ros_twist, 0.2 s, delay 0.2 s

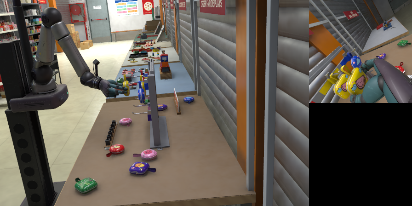R 544 -244 244, 96 0 -26, 0 -100 0, 65, tips 15 7 124, 24 87 125, 7 87 125, -10 43 56, -22 41 51. Base. Camera 702 -1714 617, -1 95 -30, 100 -1 -9

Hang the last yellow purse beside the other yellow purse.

twist: {linear: {x: 0.057, y: -0.002, z: 0.003}, angular: {x: 0.00, y: 0.00, z: 0.00}}
gripper: {position: 0.050}
thumb: {thumb_x: 0.000, thumb_y: 0.000, thumb_z: 0.000}
index: {index_x: 0.000, index_y: 0.000, index_z: 0.000}
middle: {middle_x: 0.000, middle_y: 0.000, middle_z: 0.000}
ring: {ring_x: 0.000, ring_y: 0.000, ring_z: 0.000}
little: {little_x: 0.000, little_y: 0.000, little_z: 0.000}
cmd_vel: {linear: {x: 0.000, y: 0.000}, angular: {z: 0.00}}
